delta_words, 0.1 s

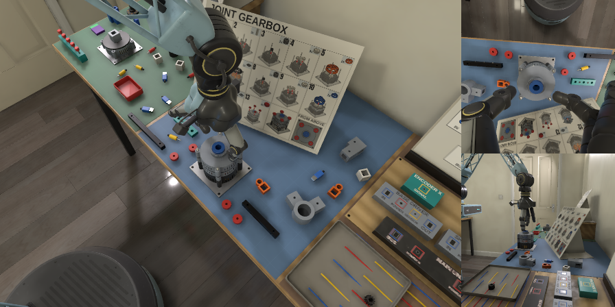R -46 599 401, -3 100 2, -69 -4 72, 69, tips 0 -55 176, 30 125 157, 0 37 166, -30 125 157. Camera 746, -2 86 52, 100 2 0

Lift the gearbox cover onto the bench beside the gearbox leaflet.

R right 2 down 1 near 1 cw 1 close 10t500510495i500500500m500498494r500500500
